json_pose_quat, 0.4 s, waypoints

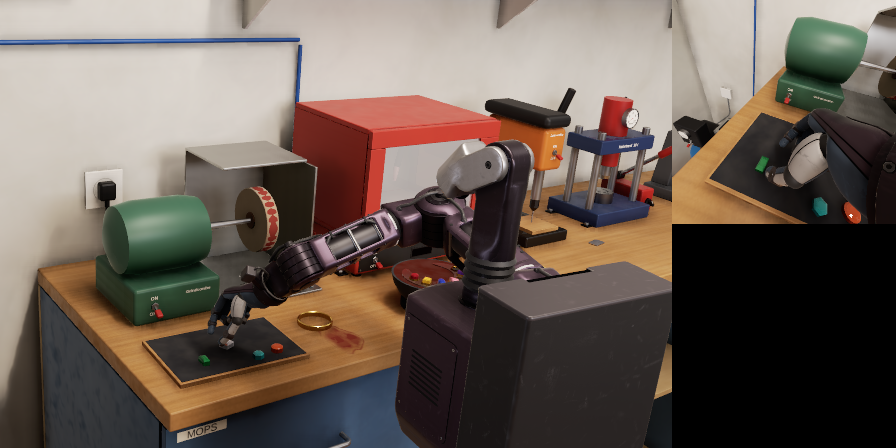R 492 186 61, -2 49 -87, 100 3 0, 19, tips 13 17 104, 13 61 106, 5 36 62, -8 33 55, -18 32 50. Base. Camera -725 710 733, 81 -49 -33, -49 -87 8
{"arm": {"position": [0.492, 0.186, 0.061], "rotation": [0.182, -0.673, -0.695, -0.174], "gripper": 0.019, "thumb": [0.013, 0.017, 0.104], "index": [0.013, 0.061, 0.106], "middle": [0.005, 0.036, 0.062], "ring": [-0.008, 0.033, 0.055], "little": [-0.018, 0.032, 0.050]}, "base": [0.000, 0.000, 0.000]}

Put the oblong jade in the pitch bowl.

{"arm": {"position": [0.492, 0.207, 0.021], "rotation": [0.187, -0.673, -0.693, -0.178], "middle": [0.005, 0.036, 0.063], "ring": [-0.008, 0.034, 0.055], "little": [-0.017, 0.032, 0.050]}}
